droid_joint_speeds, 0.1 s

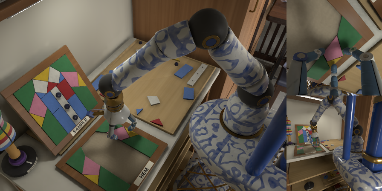R joints -57 34 -14 103 5 47 114, 390 315 44, 2 -8 -100, 29 -95 8, 56, tips 0 -36 147, 31 18 147, -31 18 147. Torso joints 527. Base. Camera -59 680 845, 46 -51 -73, -75 -66 -1

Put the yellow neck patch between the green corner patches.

[0.15, -0.22, 0.03, 0.18, -0.11, -0.01, -0.41, 0.68, 0.000, 0.000, 0.000, 0.000, 0.000, 0.000, 0.000, 0.000, 0.000, 0.000, 0.000, 0.000, 0.00]
